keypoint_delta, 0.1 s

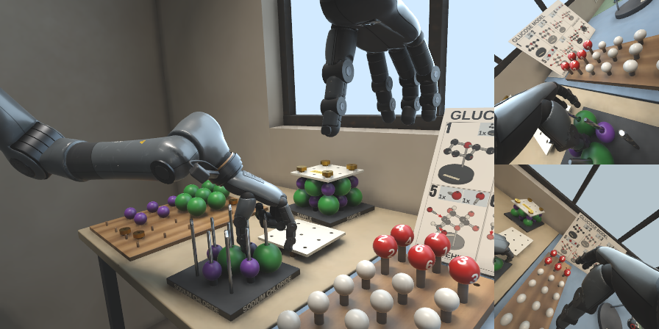R 127 37 380, 0 100 0, 80 0 60, 96, tips 17 -13 122, 29 106 123, 6 107 125, -18 107 121. L 16 263 580, 1 100 0, -100 1 -9, 37, tips 17 -9 124, 27 -82 125, 6 -44 67, -13 -41 60. Base. Camera 329, -2 20 98, 100 8 0

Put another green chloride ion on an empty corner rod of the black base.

L500494500505500500496500500t500500500i501499500m500500506r500502505 B500500500
